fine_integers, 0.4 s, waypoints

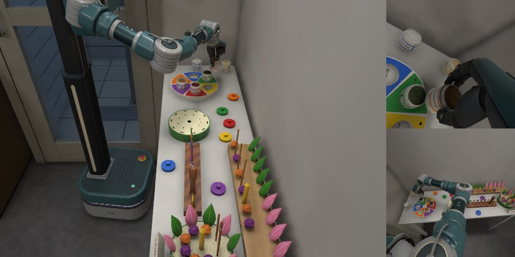R 532 132 128, 13 -2 -99, 17 99 0, 42, tips 15 17 124, 24 73 125, 6 74 126, -10 42 56, -22 42 51. Base. Camera 560 -1229 841, -7 76 -64, 99 10 2
53220,13221,12798,2504,30001,-164,4193,1520,1660,12446,2402,7316,12523,596,7389,12561,-970,4199,5624,-2197,4151,5121,0,0,0

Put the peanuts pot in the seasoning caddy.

40088,11596,11638,5472,29657,-356,2753,1620,3516,12139,2278,6402,12354,591,6453,12322,-983,4130,5641,-2137,4072,5195,1,-2,1
